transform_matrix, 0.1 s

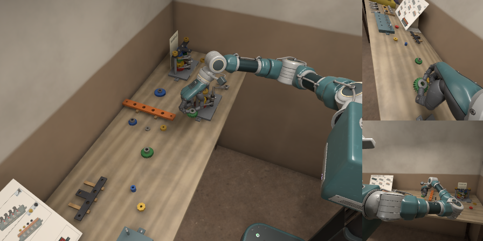R 571 -164 146, -12 15 -98, 74 67 1, 11, tips 18 29 106, 18 65 108, 7 45 62, -10 42 56, -22 41 51. Base. Camera 311 543 924, 27 -62 -74, -92 -40 0
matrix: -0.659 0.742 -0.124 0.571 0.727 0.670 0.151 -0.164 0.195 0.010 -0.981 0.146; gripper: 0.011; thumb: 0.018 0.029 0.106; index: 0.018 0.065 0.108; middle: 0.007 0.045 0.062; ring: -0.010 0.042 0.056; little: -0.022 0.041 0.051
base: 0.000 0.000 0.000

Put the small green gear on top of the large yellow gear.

matrix: -0.662 0.739 -0.124 0.580 0.723 0.674 0.155 -0.224 0.198 0.013 -0.980 0.166; gripper: 0.000; thumb: 0.018 0.039 0.101; index: 0.020 0.055 0.103; ring: -0.011 0.042 0.056; little: -0.021 0.041 0.051
